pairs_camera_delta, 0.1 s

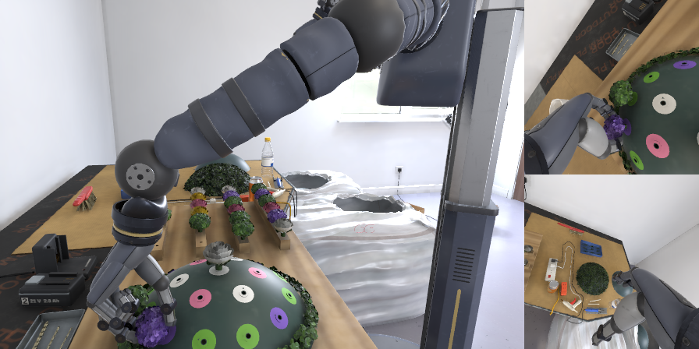R 161 -477 1365, -1 97 24, -93 -10 36, 96, tips 15 -12 123, 21 106 124, 4 106 125, -13 107 122, -28 104 102. L -154 207 475, 41 89 18, 91 -39 -11, 37, tips 15 -20 124, 23 -72 125, 7 -72 124, -10 -42 56, -22 -42 51. Base. Camera 471, 1 -97 -24

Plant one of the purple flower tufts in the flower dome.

R: position x=+0 y=+0 z=+0 | L: position x=+0 y=+0 z=+0 grip=-15 thumb thumb_x=+1 thumb_y=-5 thumb_z=+0 index index_x=+0 index_y=+2 index_z=+0 middle middle_x=+0 middle_y=+2 middle_z=+0 ring ring_x=+0 ring_y=+0 ring_z=+0 little little_x=+1 little_y=+0 little_z=+0 | base forward=+0 left=+0 turn_left=+0.0
